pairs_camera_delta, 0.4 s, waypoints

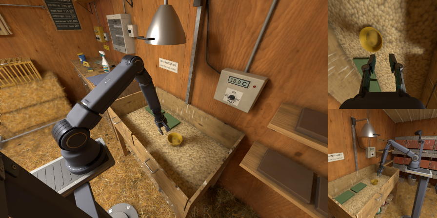R 5 160 852, 22 70 68, -82 51 -26, 36. Camera 814, 0 -81 -59

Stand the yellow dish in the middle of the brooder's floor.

position x=+36 y=+97 z=+87 rotation rx=-0.4 ry=-0.2 rz=+1.1
